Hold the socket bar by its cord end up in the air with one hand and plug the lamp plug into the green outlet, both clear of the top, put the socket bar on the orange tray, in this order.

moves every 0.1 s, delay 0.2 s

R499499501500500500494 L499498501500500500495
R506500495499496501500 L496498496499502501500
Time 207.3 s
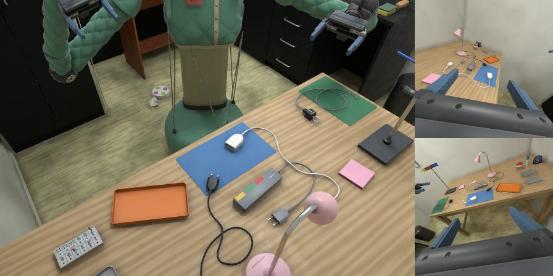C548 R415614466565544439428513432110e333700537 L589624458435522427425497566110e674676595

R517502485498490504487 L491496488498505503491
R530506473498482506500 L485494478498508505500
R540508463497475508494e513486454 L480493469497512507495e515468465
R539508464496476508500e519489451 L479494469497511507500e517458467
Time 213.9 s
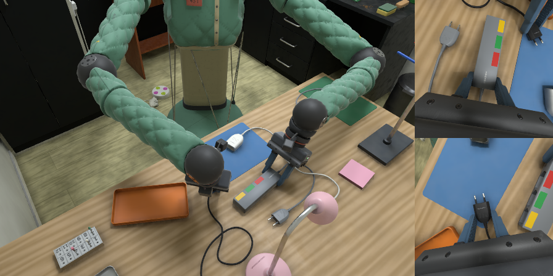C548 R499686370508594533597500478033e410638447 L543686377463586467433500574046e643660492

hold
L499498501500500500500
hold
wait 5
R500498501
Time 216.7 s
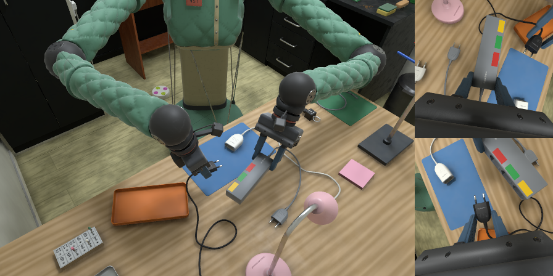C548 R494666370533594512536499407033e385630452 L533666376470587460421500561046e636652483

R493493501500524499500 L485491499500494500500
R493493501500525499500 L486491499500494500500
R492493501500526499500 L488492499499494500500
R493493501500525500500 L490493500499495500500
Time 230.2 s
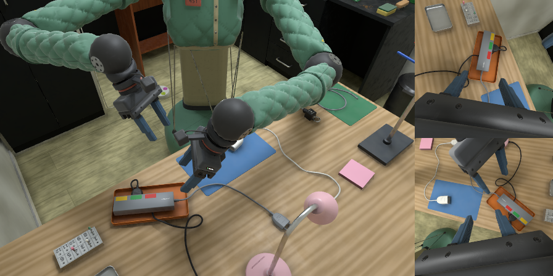C548 R467640381541588477452500412050e349622472 L481656358448585494489500599070e589642455

hold
hold
hold
hold
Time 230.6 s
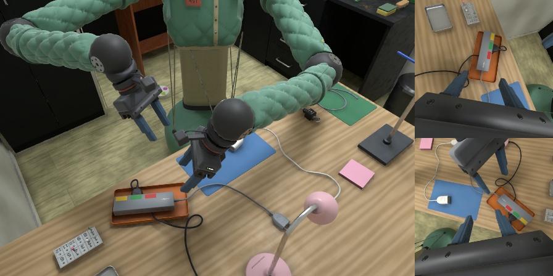C548 R467640381541588477452500412050e349622472 L481656358448585494489500599070e589642455

done
